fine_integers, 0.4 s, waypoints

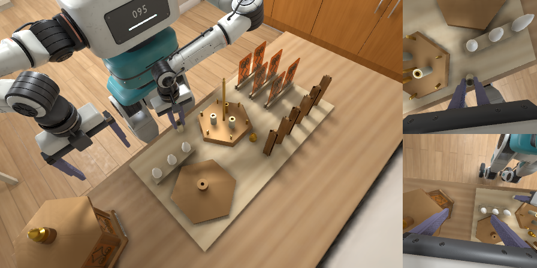R 370 -328 258, 0 0 -100, 0 100 0, 128. L 302 -56 67, 0 0 -100, -21 -98 0, 23. Base. Camera 763 -265 781, -43 29 -85, 66 75 -8
37019,-32786,25785,-5,-31413,-11,12800,30201,-5634,6725,31204,-3370,-64,2317,0,0,0

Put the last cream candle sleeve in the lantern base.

37007,-32769,25799,-6,-31415,-7,12800,31827,303,11626,31086,-4448,-25,1362,-16,6,1
